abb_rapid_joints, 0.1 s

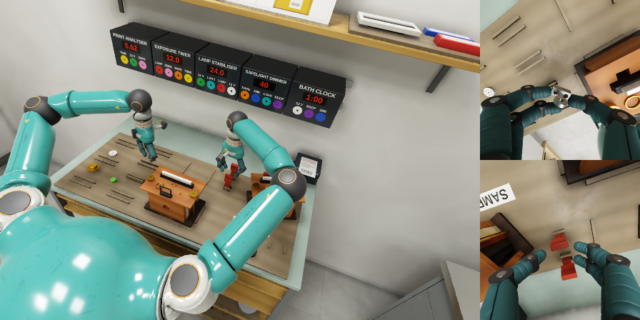R joints 132 59 -93 84 111 -87 -25, 569 -153 120, 0 0 -100, 24 97 0, 42, tips 0 -30 145, 12 29 147, -12 29 146. L joints 123 66 -68 107 -71 100 -52, 467 142 158, 0 0 -100, -55 -83 0, 13, tips 0 19 130, 12 -19 131, -12 -4 129. Torso joints 378. Base. Camera -101 -327 823, 72 15 -68, 32 -94 13
T_ROB_R: MoveAbsJ [132.4,59.3,-92.9,84.1,111.2,-87.4,-25.1], vmax, fine, tool0;
T_ROB_R: g_MoveTo 41.9;
T_ROB_R: Set_thumb [0.0,-30.0,145.4];
T_ROB_R: Set_index [11.5,29.2,146.7];
T_ROB_R: Set_middle [-11.5,28.8,146.4];
T_ROB_L: MoveAbsJ [122.9,65.9,-67.8,107.0,-71.5,100.3,-52.2], vmax, fine, tool0;
T_ROB_L: g_MoveTo 12.8;
T_ROB_L: Set_thumb [0.0,18.6,129.6];
T_ROB_L: Set_index [11.5,-18.8,131.1];
T_ROB_L: Set_middle [-11.5,-3.8,129.3];
Set_torso [377.9];
Set_base [0.0,0.0,0.0];

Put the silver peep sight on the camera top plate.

T_ROB_R: g_MoveTo 42.4;
T_ROB_R: Set_thumb [0.0,-30.2,145.0];
T_ROB_R: Set_index [11.5,29.3,146.6];
T_ROB_R: Set_middle [-11.5,29.6,146.3];
T_ROB_L: MoveAbsJ [127.1,60.8,-68.2,107.8,-68.4,99.6,-29.4], vmax, fine, tool0;
T_ROB_L: g_MoveTo 0.4;
T_ROB_L: Set_thumb [0.0,15.0,128.0];
T_ROB_L: Set_index [11.5,-13.4,129.3];
T_ROB_L: Set_middle [-11.5,-3.7,129.3];
